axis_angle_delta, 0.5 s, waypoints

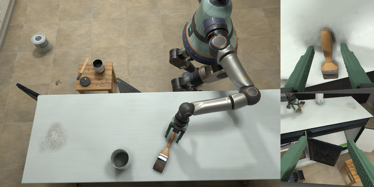R 301 -61 1187, 36 81 -46, 92 -40 2, 80. L 299 653 819, 20 38 -90, -88 47 0, 52. Camera 443 851 1892, 2 -39 -92, -100 2 -3

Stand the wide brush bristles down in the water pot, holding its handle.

left position: 0.0 0.0 -0.4; rotation: -0.03 -0.12 -0.99 0.5; gripper: 1.2
